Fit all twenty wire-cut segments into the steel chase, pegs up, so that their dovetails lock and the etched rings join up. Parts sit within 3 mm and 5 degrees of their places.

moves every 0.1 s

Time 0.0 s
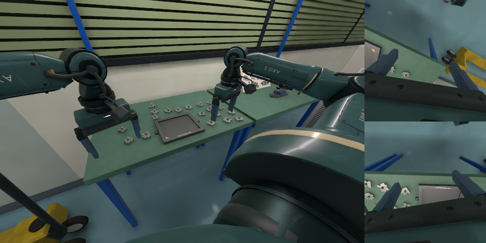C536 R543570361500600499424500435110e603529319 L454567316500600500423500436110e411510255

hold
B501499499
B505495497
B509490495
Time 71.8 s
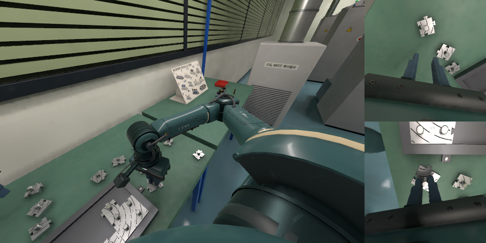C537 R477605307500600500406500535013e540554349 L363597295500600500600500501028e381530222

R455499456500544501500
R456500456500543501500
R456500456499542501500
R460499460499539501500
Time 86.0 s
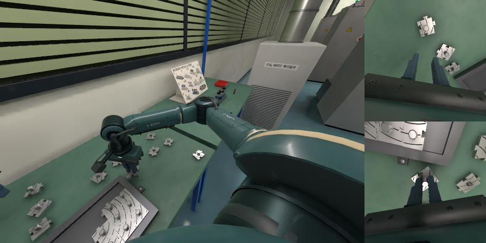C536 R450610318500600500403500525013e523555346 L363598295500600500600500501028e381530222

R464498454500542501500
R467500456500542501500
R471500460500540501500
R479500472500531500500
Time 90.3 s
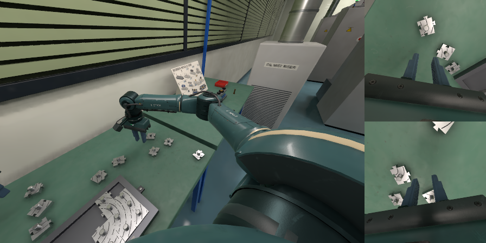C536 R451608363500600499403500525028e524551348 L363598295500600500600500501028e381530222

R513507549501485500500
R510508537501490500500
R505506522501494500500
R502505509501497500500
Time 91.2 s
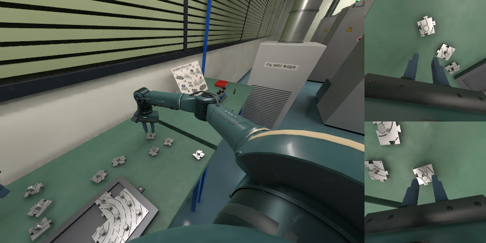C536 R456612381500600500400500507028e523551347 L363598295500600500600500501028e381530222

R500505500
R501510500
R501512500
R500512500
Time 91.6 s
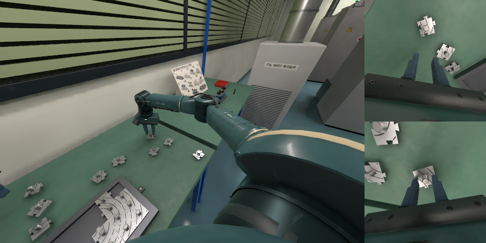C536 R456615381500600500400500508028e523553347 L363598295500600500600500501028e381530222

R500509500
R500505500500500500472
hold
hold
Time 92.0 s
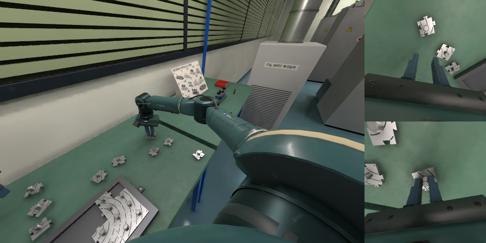C536 R456618381500600500400500508014e522554346 L363598295500600500600500501028e381530222

hold
hold
R500495499
R499490498500501500500
R498483495500507500500
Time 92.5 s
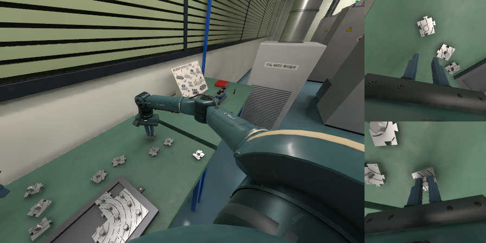C537 R456616380500600500400500508013e523553347 L363598295500600500600500501028e381530222

R498480489500514500500
R495484477500524500500
R492490465500534500500
R490495454499540500500
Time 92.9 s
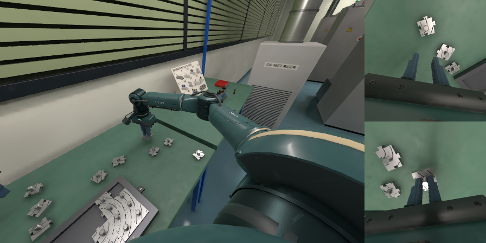C537 R453610371500600501410500543013e525551347 L363598295500600500600500501028e381530222

R489498447499542500500
R488499443500543500500
R487500441500543500500
R486500440499544501500
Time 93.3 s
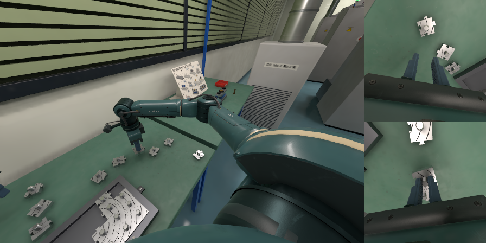C536 R448609346500600501454500589013e524554347 L363598295500600500600500501028e381530222

R487500441499544501500
R488500442500543500500
R487499444500543500500
R489500450499542500500
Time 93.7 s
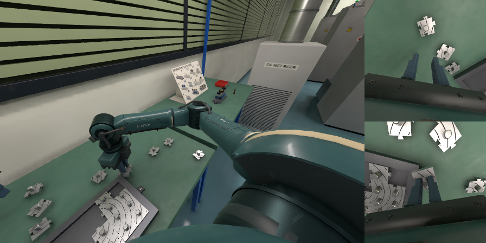C536 R443609320500600501519499598013e514558343 L363598295500600500600500501028e381530222

R491500459499539500500
R494500472500530500500
R496501484500520500500
R499502493499510500500
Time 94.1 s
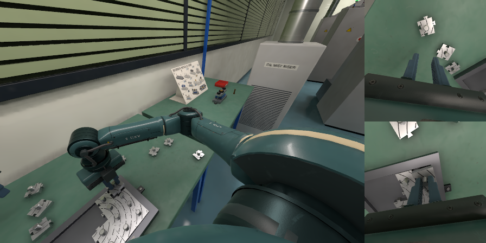C536 R440610306500600500561500579013e508562339 L363598295500600500600500501028e381530222

R500502498
R500502500
R500502500500500500500
hold
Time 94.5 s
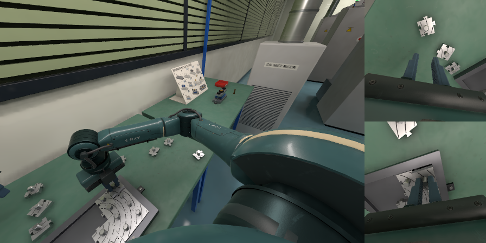C536 R440611306500600500563500578013e508563339 L363598295500600500600500501028e381530222

hold
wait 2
R500500500500501499500
R500501500
R499503499
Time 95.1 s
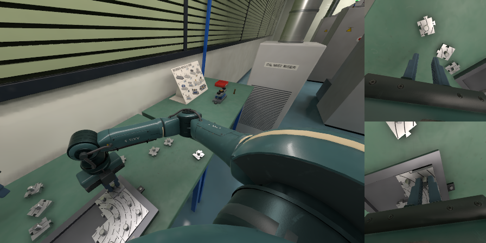C536 R440611306501600500564500577013e507563338 L363598295500600500600500501028e381530222

R500503500
R500502500
R500503500
R500504500
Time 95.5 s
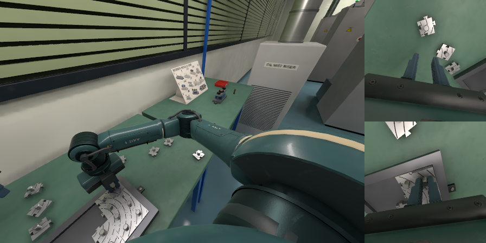C536 R440613305501600500564500577013e507563338 L363598295500600500600500501028e381530222

R500505500
R500505500
R500504500500500500515
hold
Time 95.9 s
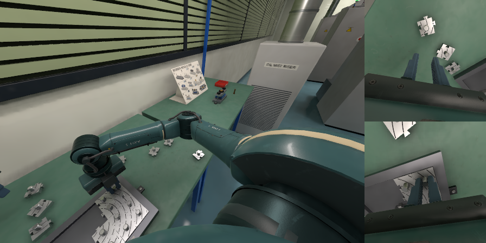C536 R440615306501600500564500577016e508564338 L363598295500600500600500501028e381530222

hold
hold
hold
hold
R501495500
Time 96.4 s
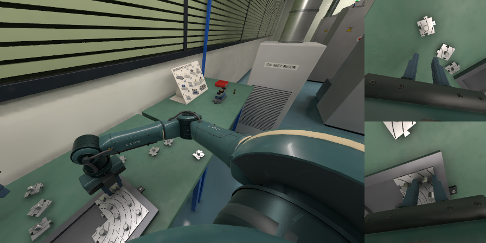C536 R440615306501600500564500577028e508564338 L363598295500600500600500501028e381530222

R501490500
R500486501500499500500
R501484502500496500500
R504486508500489500500
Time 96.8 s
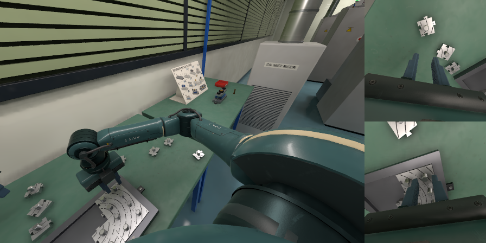C536 R440611306501600500562500578028e507562339 L363598295500600500600500501028e381530222

R509491517500481500500
R515495527500471500500
R519499535500463500500
R523500543500459500500
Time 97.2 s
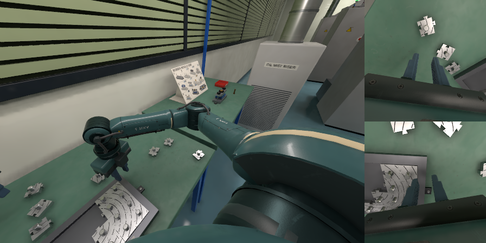C536 R445607315501600500531500595028e516558344 L363598295500600500600500501028e381530222

R525500547500458500500
R526500548500457500500
R526500547500457500500
R525502545500457500500
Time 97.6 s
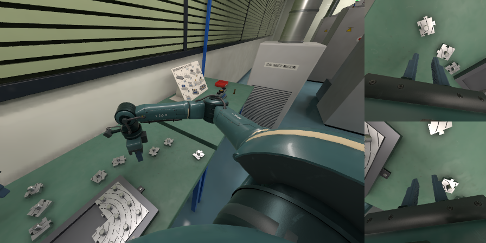C536 R458607339500600500460500592028e532554348 L363598295500600500600500501028e381530222

R521505540500459500500
R516507531500466500500
R512508522500475500500
R507507512501485500500
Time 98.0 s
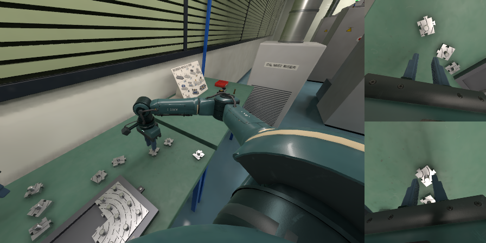C536 R465610353500600499420500560028e540553349 L363598295500600500600500501028e381530222

R503505505501493500500
hold
hold
hold
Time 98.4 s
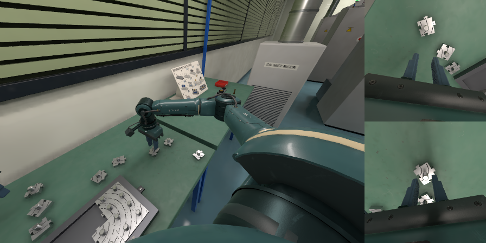C536 R466612354500600500416500555028e541554349 L363598295500600500600500501028e381530222

R500505500
R500511500
R500513500
R500513500
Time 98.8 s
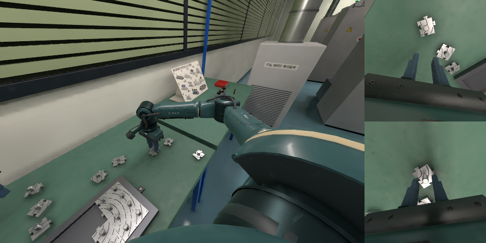C536 R466616354500600500416500555028e541555349 L363598295500600500600500501028e381530222

R500509500
R500505500500500500472
hold
R500501500
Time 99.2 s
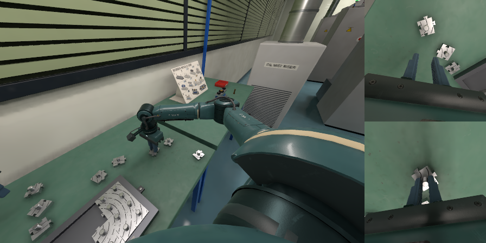C536 R466618354500600500416500555014e541556349 L363598295500600500600500501028e381530222

hold
R500499500
R500493500
R499485498
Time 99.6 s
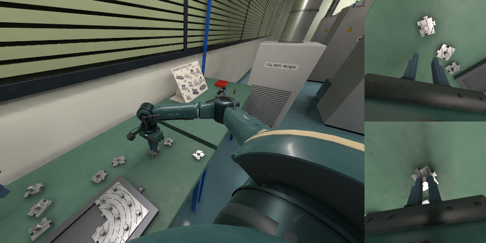C537 R466616354500600500416500555013e541556349 L363598295500600500600500501028e381530222

R496476491500501500500
R492471481500502500500
R485476466500504500500
R479484452500506500500
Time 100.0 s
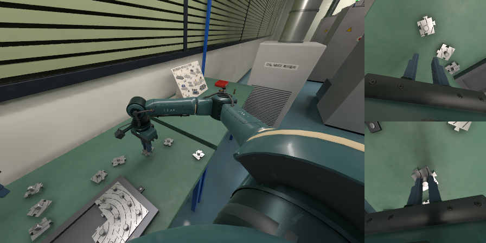C536 R461606342500600500419500559013e537552349 L363597295500600500600500501028e381530222

R477493445500507500500
R476498444500508500500
R477500443499510500500
R476500442499510500500
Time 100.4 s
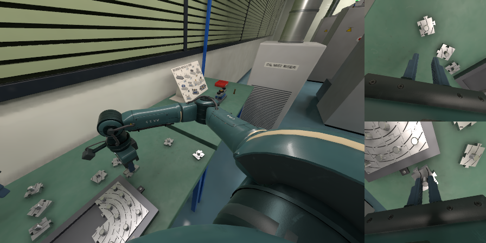C536 R451605317500600500428500569013e522554346 L363598295500600500600500501028e381530222

R476500442500509500500
R476500443500509500500
R477500443500509501500
R478500447500507501500
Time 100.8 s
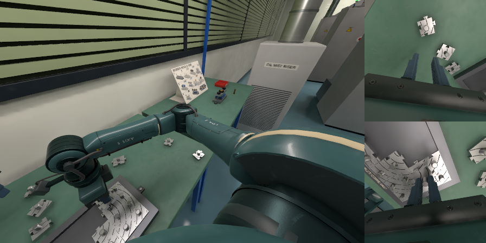C536 R440605291500600501438500578013e503557337 L363598295500600500600500501028e381530222

R483503459499505500500
R489507474499503500500
R495510488
R499510497
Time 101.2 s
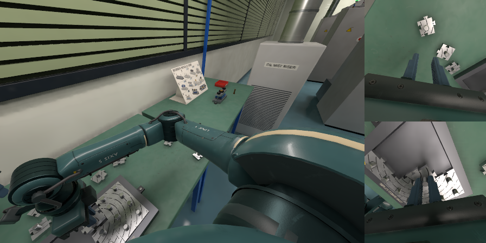C536 R436609281500600500441500581013e493559330 L363598295500600500600500501028e381530222

R500509500
R500506500
R500503500
hold
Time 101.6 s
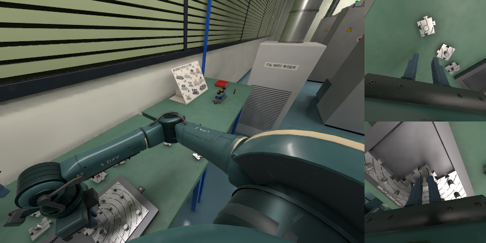C536 R436611281500600500441500581013e494560330 L363598295500600500600500501028e381530222

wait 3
R500500501
R500501501
R500503500
R500504500
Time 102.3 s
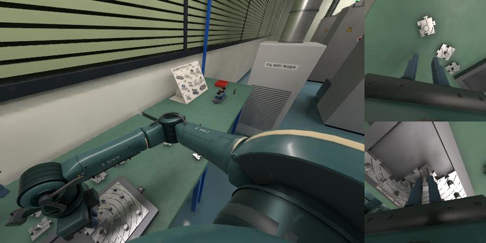C536 R436612281500600500441500581013e494561330 L363598295500600500600500501028e381530222

R500504500
R500503500
R500503500
R500504500
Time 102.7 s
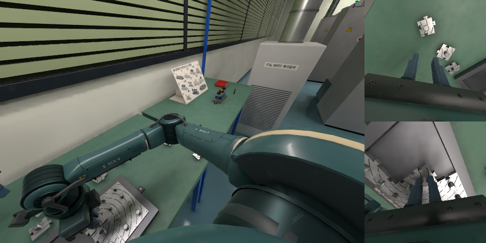C536 R436614282500600500441500581013e494562330 L363598295500600500600500501028e381530222

R500504499
R500503500501501500515
R500501500
hold
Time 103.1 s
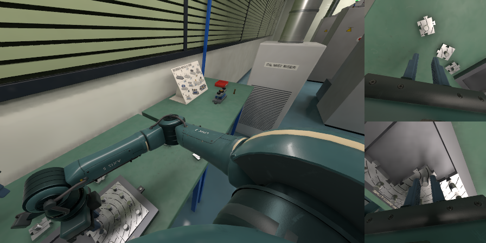C536 R436615281500600501441500581026e494562330 L363598295500600500600500501028e381530222

hold
hold
hold
R500496500
R500491500
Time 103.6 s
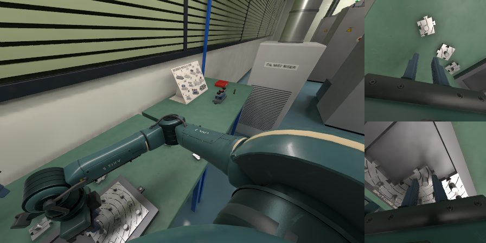C536 R436615281500600501441499581028e494562330 L363598295500600500600500501028e381530222

R501486501
R503484504499499499500
R508487514500498500500
R514491526500497500500
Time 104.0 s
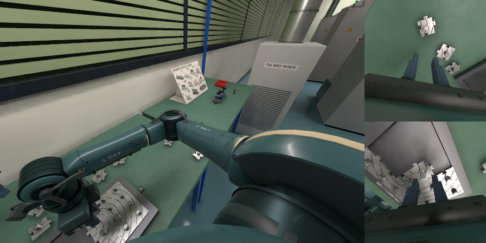C536 R437609283500600500440500580028e496559332 L363598295500600500600500501028e381530223

R521495539500496500500
R526499549500494500500
R529500554500492500500
R529500555500492499500
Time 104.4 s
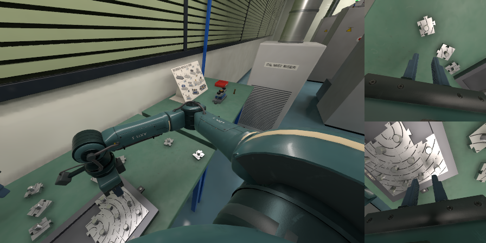C536 R449607305500600500433500574028e514556343 L363598295500600500600500501028e381530222

R529500555500492499500
R530500555500492500500
R530500554500492500500
R530500555500491500500
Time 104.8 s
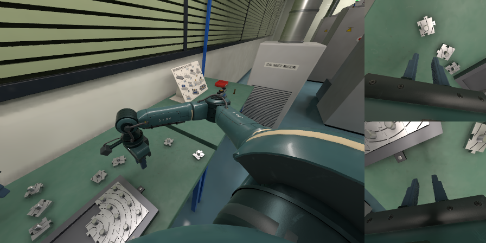C536 R461607329500600500424500565028e534554349 L363598295500600500600500501028e381530222

R529500556500491500500
R529500555501492500500
R529502554501493500500
R528505552500493499500
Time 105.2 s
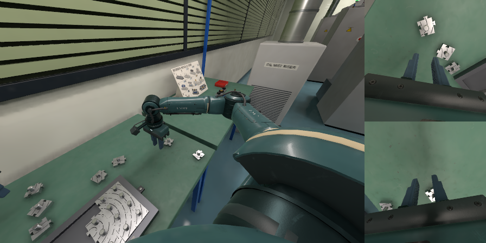C536 R474608354499600500417499556028e550551349 L363598295500600500600500501028e381530222

R523507543500494499500
R517508532501496500500
R510507519501498500500
R504505508
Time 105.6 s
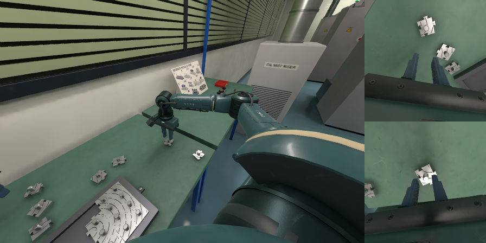C536 R482611369500600500413500550028e555552348 L363598295500600500600500501028e381530222

R501503502
hold
hold
hold
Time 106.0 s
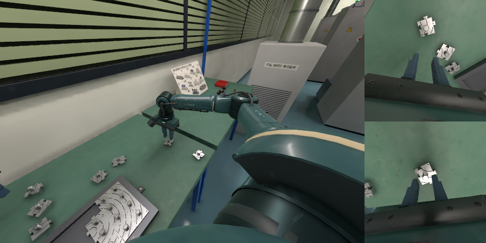C536 R483612370500600500413500550028e555552348 L363598295500600500600500501028e381530222

R500505500
R499510500
R499513500
R500512500
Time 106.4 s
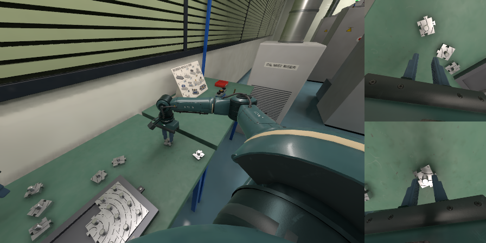C536 R482616370500600500413500550028e554553348 L363598295500600500600500501028e381530222

R500508500
R500505500500500500472
hold
hold
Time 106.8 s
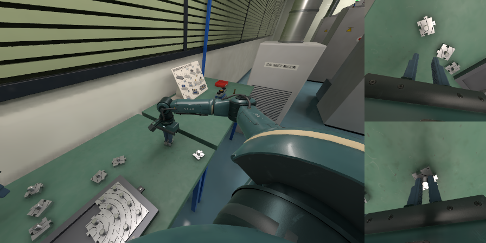C536 R482618370500600500413500550014e554554348 L363598295500600500600500501028e381530222

hold
R500499500
R500492500
R499484498
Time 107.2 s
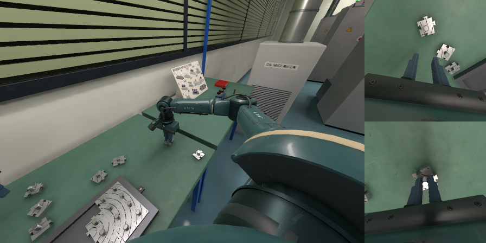C537 R482616369500600500413500550013e554554348 L363598295500600500600500501028e381530222

R497476494500503500500
R494471487500506500500
R488476473500512500500
R483485461500519500500
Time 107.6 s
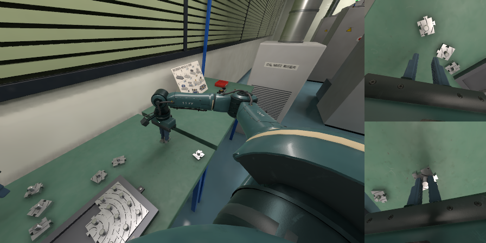C536 R479606360500600500422500562013e553551349 L363598295500600500600500501028e381530222

R479493451500524500500
R476498445500528501500
R475500443499531501500
R475500442499532500500e467505500
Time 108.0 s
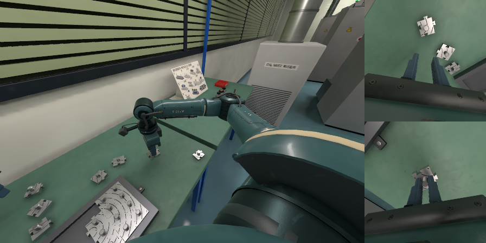C536 R468605336500600500455500590013e544553349 L363598295500600500600500501028e381530222

R476500443500531500500e462505498
R475500443500531500500e458508495
R475500442499532500500e456509492
R476499443499532500500
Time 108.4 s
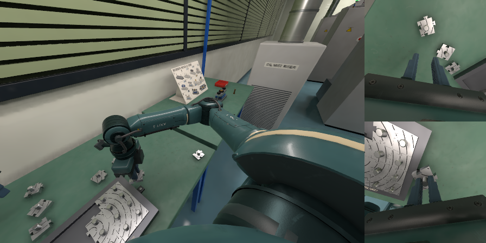C536 R457605310500600500502500600013e526556347 L363598295500600500600500501028e381530222

R476500443500532501500
R475500442500532500500
R475499443500532500500
R475499443500531501500e452498472
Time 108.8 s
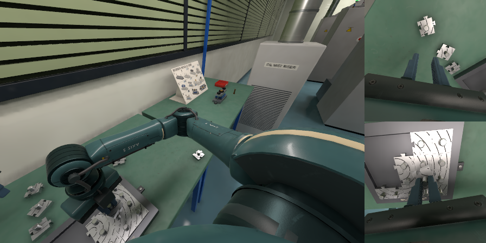C536 R447605285501600501548499588013e504560337 L363598295500600500600500501028e381530222

R478500448499527501500e459494473
R481500455499522500500e466498473
R487503469500515500500
R492507482500509500500
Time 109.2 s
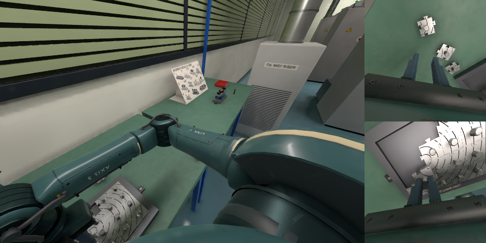C536 R440606267501600501571499570013e488559325 L363598295500600500600500501028e381530223

R496510492499505501500
R499510497
R501508500500500500500
R500506501
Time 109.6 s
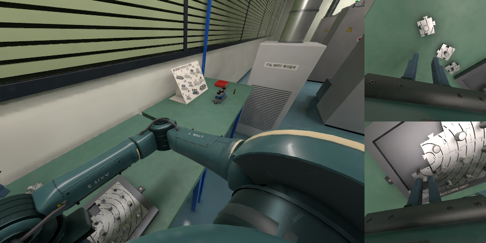C536 R439610266500600500573500568013e487562324 L363598295500600500600500501028e381530222

R499503501
R500501500
hold
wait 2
R500500500
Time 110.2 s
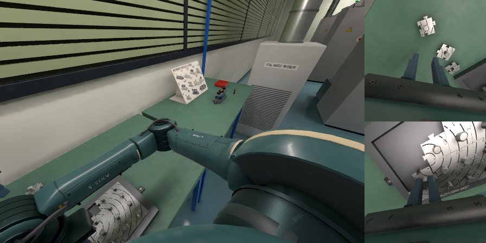C536 R439611266500600500573500568013e488562323 L363598295500600500600500501028e381530222

R500501500500501499500
R500502500
R500503500
R500504500
